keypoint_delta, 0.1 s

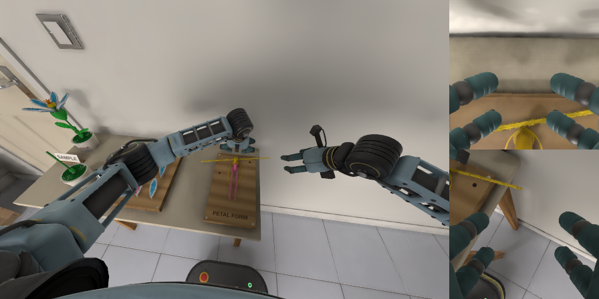R 237 404 310, -22 79 58, 94 0 35, 60, tips 19 -38 131, 19 38 131, -19 38 131, -19 -37 131. L 54 493 441, 4 93 37, 99 1 -13, 38, tips 19 27 111, 19 -27 112, -19 -27 111, -19 27 111. Base. Head 7 48. Camera 523, 0 75 66, 100 0 0

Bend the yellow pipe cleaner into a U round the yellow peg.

R500500500495500499504500502t500500500i500500500m500500500r500500500 L502522499487500509495500497t500501500i500500500m500500500r500500500 E500500
